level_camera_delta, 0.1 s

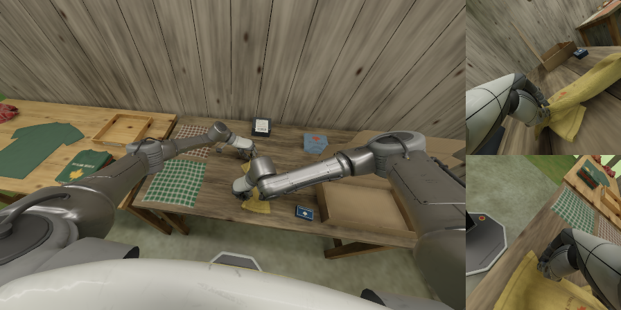R 60 672 280, 31 95 -4, -94 31 14, 0, tips 19 50 131, 20 64 135, 6 59 134, -11 57 131. L 91 670 505, 30 95 -4, -94 31 14, 0, tips 18 -48 132, 24 -63 135, 5 -59 134, -11 -56 131. Base. Head 9 52. Camera 734, 0 79 62, 100 0 0

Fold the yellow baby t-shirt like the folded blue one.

R490508502499500496500t503529483i501477490m499493496r500500500 L490508502500500496500t504469483i497524489m500510495r500500500 B500500500
